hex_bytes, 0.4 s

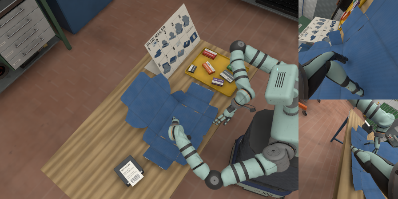R 318 1360 611, 9 99 6, -90 11 -42, 25, tips 47 87 62, 23 120 82, 4 129 86. L 9 1402 576, -15 99 2, -7 1 -100, 81, tips 12 11 103, 18 -89 104, 3 -90 105. Base. Camera 1423, -9 87 48, 99 10 0

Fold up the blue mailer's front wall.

8FD935A9383C7F87FBAFF800800800800800800800800800812802906800800800000800800800800800800800800800800800800
